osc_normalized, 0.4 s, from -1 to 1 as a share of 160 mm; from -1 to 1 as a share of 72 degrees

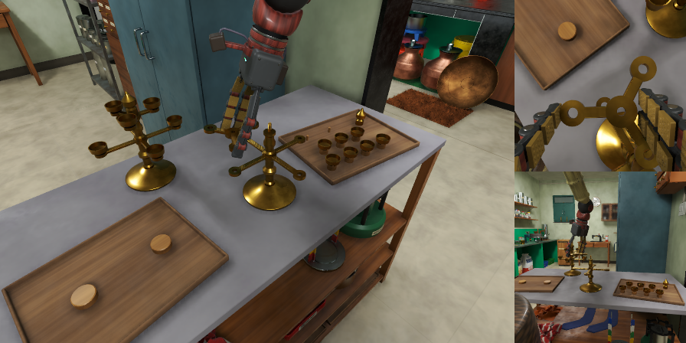R 685 -80 1016, 18 29 -94, 85 -52 0, 85. Camera 260 232 1348, 59 -51 -63, -67 -74 -2

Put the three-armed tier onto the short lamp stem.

[-0.011, -0.351, 0.066, 0.003, 0.002, -0.020, -0.15]
